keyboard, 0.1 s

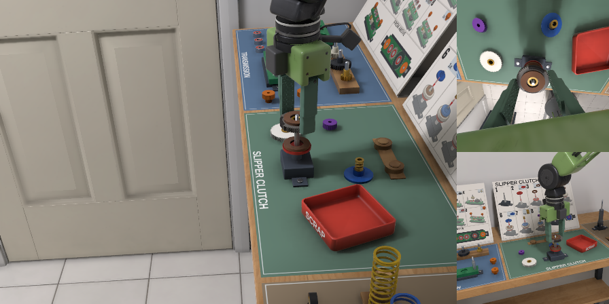R 83 443 792, 0 100 0, 39 0 -92, 56. Camera 534, -3 53 85, 100 6 0

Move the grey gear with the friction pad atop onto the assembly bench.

> d8 r11 w6 x12
